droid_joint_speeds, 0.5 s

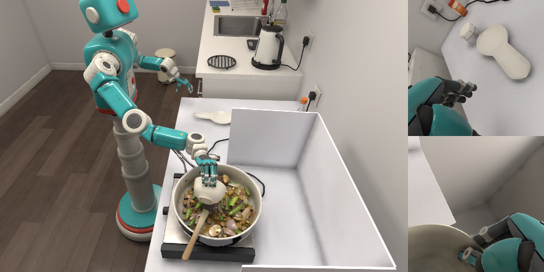R joints 50 39 -32 45 -51 -62 84, 433 -479 253, 14 -86 -49, 39 -41 83, 0, tips 11 26 82, 14 33 83, 3 32 81, -8 27 79, -17 30 72. L joints -19 44 1 128 24 -64 28, 269 222 115, 0 0 -100, -100 0 0, 63, tips 10 8 81, 14 -69 82, 3 -70 83, -8 -70 80, -19 -69 68. Torso joints 432. Camera 424 -909 813, -3 75 -66, 100 5 1

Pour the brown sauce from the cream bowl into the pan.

[-0.06, 0.03, -0.25, 0.15, -0.43, -0.17, -0.02, 1.00, 0.000, 0.000, 0.000, 0.000, 0.000, 0.000, 0.000, 0.000, 0.000, 0.000, 0.000, 0.000, 0.000, 0.000, 0.000, 0.00, 0.00, 0.00, 0.00, 0.00, 0.00, 0.00, 0.00, 0.000, 0.000, 0.000, 0.000, 0.000, 0.000, 0.000, 0.000, 0.000, 0.000, 0.000, 0.000, 0.000, 0.000, 0.000, 0.000]
